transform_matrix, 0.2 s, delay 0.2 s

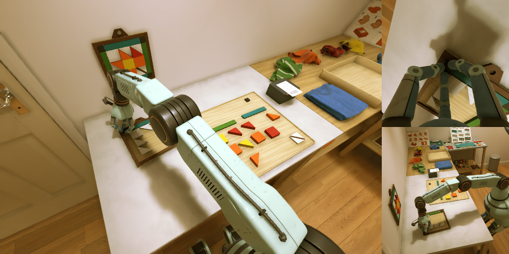R 640 240 40, -4 24 -97, 16 -96 -24, 13, tips 0 -11 144, 15 6 146, -15 6 146. Base. Camera 45 177 664, 58 -27 -77, -43 -90 0
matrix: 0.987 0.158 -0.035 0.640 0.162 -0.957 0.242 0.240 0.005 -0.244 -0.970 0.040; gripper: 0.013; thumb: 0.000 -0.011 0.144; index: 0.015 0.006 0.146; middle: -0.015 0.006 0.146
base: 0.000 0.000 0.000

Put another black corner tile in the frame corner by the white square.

matrix: 0.987 0.158 -0.035 0.641 0.162 -0.957 0.242 0.239 0.005 -0.244 -0.970 0.035; gripper: 0.000; thumb: 0.000 -0.010 0.144; index: 0.008 0.004 0.143; middle: -0.007 0.004 0.143
